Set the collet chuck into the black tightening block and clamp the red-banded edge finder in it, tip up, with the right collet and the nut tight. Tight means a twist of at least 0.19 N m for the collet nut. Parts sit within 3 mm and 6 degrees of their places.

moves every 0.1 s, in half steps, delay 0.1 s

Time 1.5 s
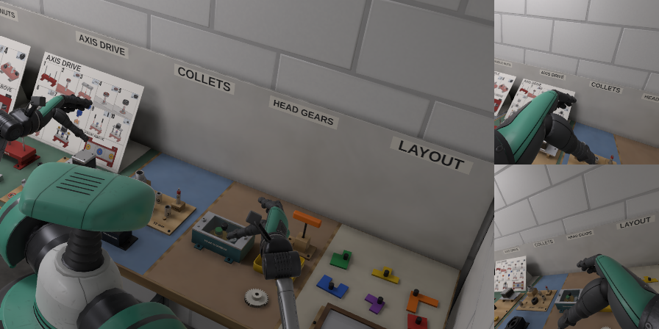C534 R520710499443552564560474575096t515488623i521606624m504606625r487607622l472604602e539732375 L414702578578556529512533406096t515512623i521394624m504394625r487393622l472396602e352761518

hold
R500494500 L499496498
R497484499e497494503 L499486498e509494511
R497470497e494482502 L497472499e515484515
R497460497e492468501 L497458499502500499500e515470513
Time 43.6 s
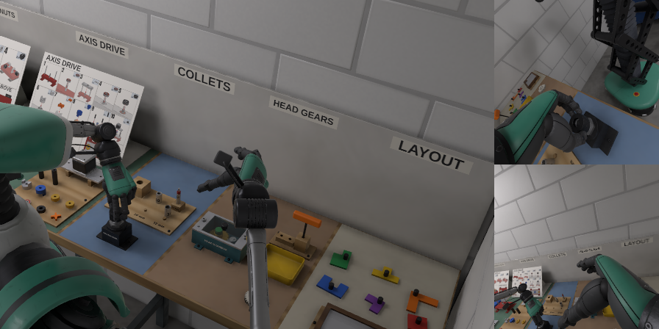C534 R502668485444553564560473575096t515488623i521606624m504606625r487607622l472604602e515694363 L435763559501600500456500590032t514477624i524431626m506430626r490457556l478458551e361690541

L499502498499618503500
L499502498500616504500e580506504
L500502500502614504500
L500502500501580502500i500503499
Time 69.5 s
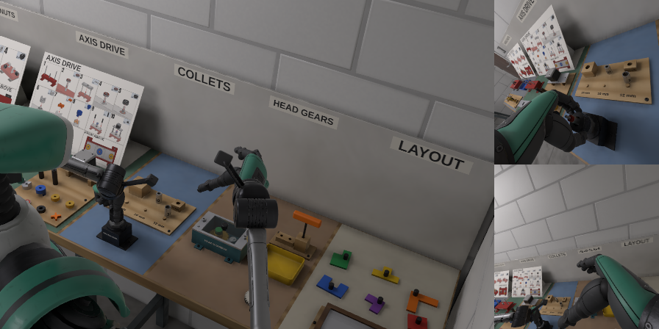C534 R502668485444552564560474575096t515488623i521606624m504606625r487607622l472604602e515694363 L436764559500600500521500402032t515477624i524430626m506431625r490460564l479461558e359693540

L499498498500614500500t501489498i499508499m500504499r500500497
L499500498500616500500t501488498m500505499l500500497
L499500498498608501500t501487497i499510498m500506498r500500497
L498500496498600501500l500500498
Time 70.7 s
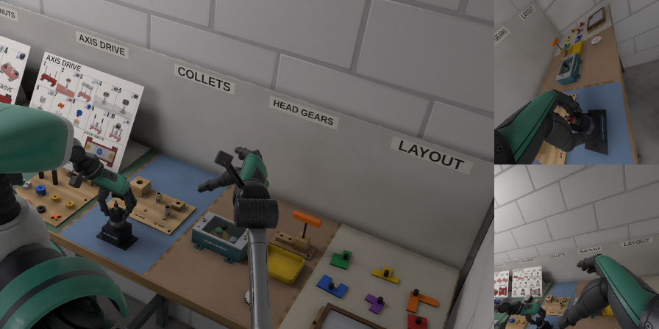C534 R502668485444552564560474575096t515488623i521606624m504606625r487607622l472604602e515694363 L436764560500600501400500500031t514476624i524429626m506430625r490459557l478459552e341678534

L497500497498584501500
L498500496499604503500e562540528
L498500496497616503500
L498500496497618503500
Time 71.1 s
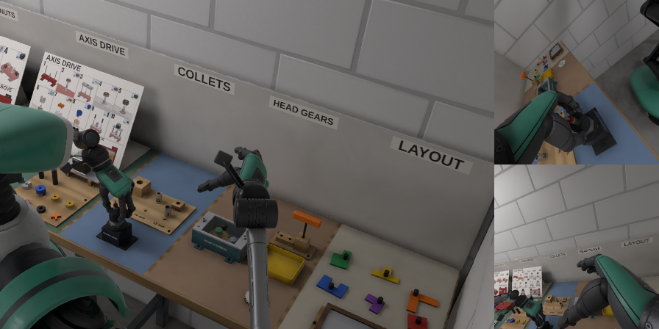C534 R502668485444553564560473575096t515488623i521606624m504606625r487607622l472604602e515694363 L436764560500600501419499559031t514476624i524430626m506430625r490458556l478458551e348683537

L498500496498618501500
L497500497499616503500e599526518
L497498497499616503500
L497498499499616503500
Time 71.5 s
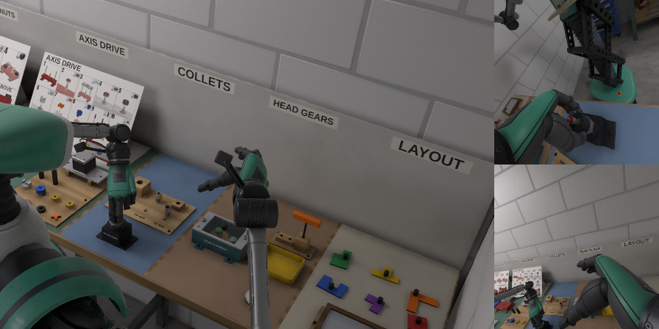C534 R502668485444553564560474575096t515488623i521606624m504606625r487607622l472604602e516694363 L436764559500600500490500600031t513477624i524431626m506431625r490458556l478458551e368691542

L497500499501616502500t504486498m500505499r500499499
L497498499501610502500
L497498499501570502500
L497498499501528502500
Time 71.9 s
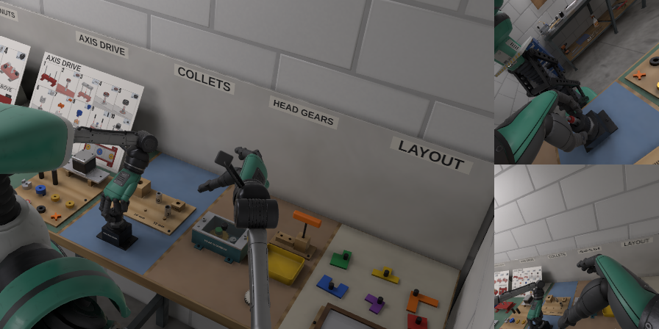C534 R503668485444552564560474575096t515488623i521606624m504606625r487607622l472604602e515694363 L436764559500600500564500577032t515478625i524431626m506432625r490457556l478458551e382693543

Le506490504
hold
hold
hold
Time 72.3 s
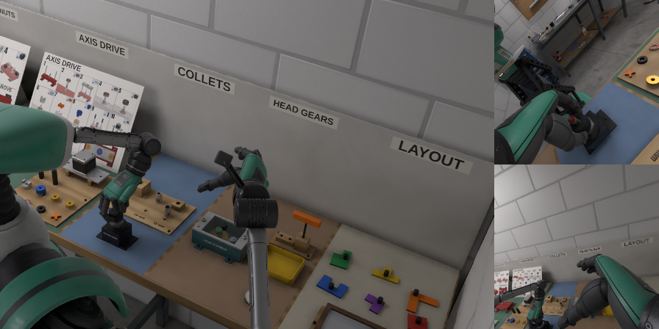C534 R502668485444552564560474575096t515488623i521606624m504606625r487607622l472604602e515694363 L436764559500600500568500573032t516478625i524431626m506432625r490457556l478458551e384692543

L497500499500494500500t501489498i499506499m500502499
L497500499500482500500t500496500i500502500m500501500
L497500499499446498500t500501500i500499500m500499500
L497500499499408498500t501501500i500499500m500499500
L496500502499386498500t502501500i500497500m500498500
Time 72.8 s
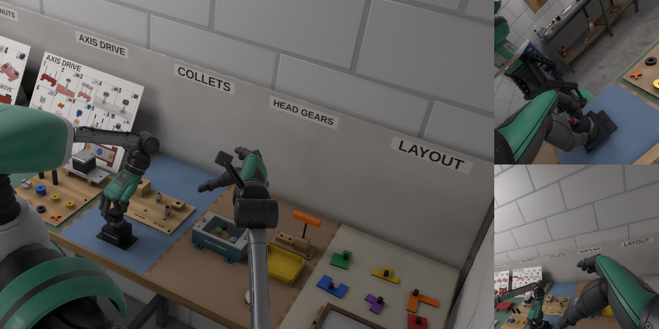C534 R503668485444552564560474575096t515488623i521606624m504606625r487607622l472604602e515694363 L436764559500600501556500583033t514480625i524431626m506432625r490457556l478458551e382692543

L498500501499382498500t501501500i500497500m500498500
L500498500499382498500t501505500i500493500m500494500r500501501l500501501
L502496499501380497500t500503500m500494500r500501502e404468489
L502496499501380497500t500501500i499497500r500501505l501502505
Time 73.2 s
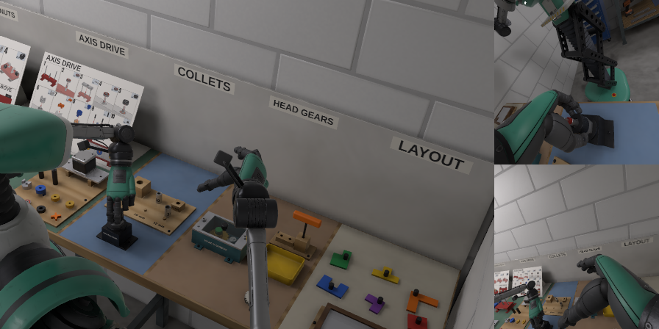C534 R502668485444553564560474575096t515488623i521606624m504606625r487607622l472604602e515694363 L435765559499600500480499598039t515482625i524427626m506428625r490457556l478459551e368692542

L500496500500382496500m500499500r500501504l501501504
L500496500500386496500r500501507
L501496502500390496500t500499500l500501505
L502498499498404496500t500499499r500501505
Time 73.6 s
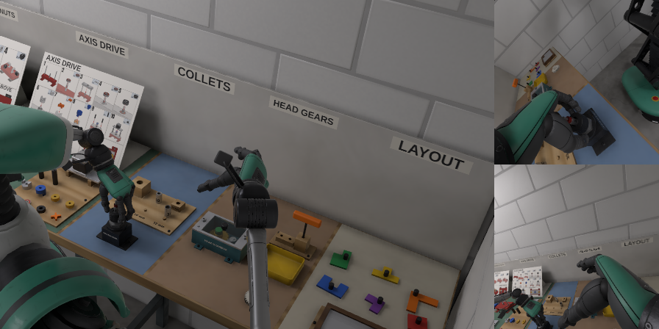C534 R502668485444552564560474575096t515488623i521606624m504606625r487607622l472604602e515694363 L435765559498600501415498552044t515483625i523424626m506424625r490459561l479460555e349684538

L502498499498422496500
L502496499501436497500
L502498499501440497500
L502498499499442498500
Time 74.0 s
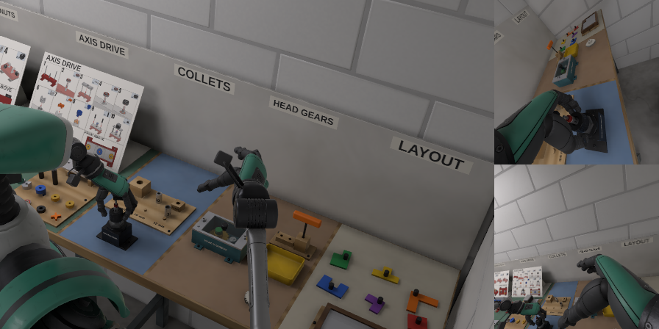C534 R502668485444552564560473575096t515488623i521606624m504606625r487607622l472604602e515694363 L435765559499600500400499496043t516482624i523424626m506424625r490460566l478461559e341678534

L500498500499442498500
L500498500502442499500
L502498499502440499500
L503498501502428499500
